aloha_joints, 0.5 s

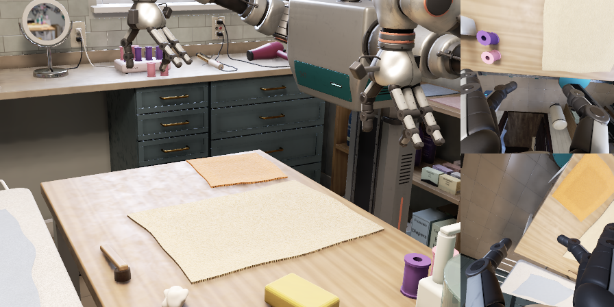R joints 113 12 -94 80 112 -95 -58, 619 -39 262, -1 0 -100, -59 81 1, 78, tips 0 -54 145, 23 103 129, 0 42 147, -23 103 129. L joints -34 87 59 101 -87 115 -80, 377 551 218, 0 0 -100, 0 -100 0, 77, tips 0 53 145, 23 -99 132, 0 -42 147, -23 -99 133. Torso joints 654. Base. Camera 1077 1305 506, -43 -84 -32, -89 45 1
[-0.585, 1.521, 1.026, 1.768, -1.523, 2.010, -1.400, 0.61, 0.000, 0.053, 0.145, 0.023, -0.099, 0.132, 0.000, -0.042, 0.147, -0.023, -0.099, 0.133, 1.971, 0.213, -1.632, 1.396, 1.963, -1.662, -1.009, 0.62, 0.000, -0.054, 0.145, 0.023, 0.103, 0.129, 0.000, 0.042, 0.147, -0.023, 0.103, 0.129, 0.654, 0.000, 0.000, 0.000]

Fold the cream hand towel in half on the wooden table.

[-0.585, 1.522, 1.025, 1.768, -1.523, 2.009, -1.399, 0.44, 0.000, 0.044, 0.145, 0.023, -0.102, 0.130, 0.000, -0.032, 0.146, -0.023, -0.102, 0.130, 1.920, 0.328, -1.616, 1.597, 1.921, -1.632, -1.334, 0.45, 0.000, -0.045, 0.145, 0.023, 0.103, 0.129, 0.000, 0.034, 0.146, -0.023, 0.103, 0.129, 0.654, 0.000, 0.000, 0.000]
